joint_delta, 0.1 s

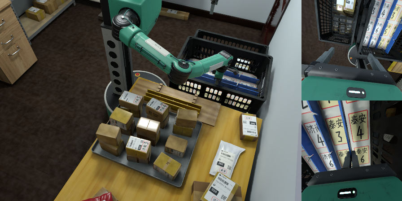R joints 80 21 -101 81 -98 75 -118, 630 -71 751, 0 0 -100, 0 -100 0, 4. L joints 83 59 -60 122 99 -112 63, 465 285 1045, 0 0 -100, -1 -100 0, 110. Torso joints 575. Base. Camera 641 -1207 1916, -24 57 -79, 92 38 0

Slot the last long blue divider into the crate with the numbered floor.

R487495495488491487496496 B500500500
